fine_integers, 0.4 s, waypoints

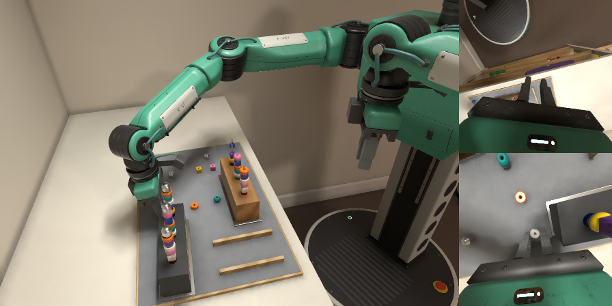R 760 -201 24, -15 8 -99, 44 90 1, 20. L 453 104 241, 1 -1 -100, 71 71 0, 20. Camera 906 372 587, -42 -70 -57, -84 54 -3
76044,-20126,2379,-6688,-29007,-648,2029,45335,10362,24052,12005,28915,-45,2049

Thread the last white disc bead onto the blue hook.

75012,-20113,4509,-6685,-29007,-639,1539,45344,10386,24046,12002,28910,-24,2050
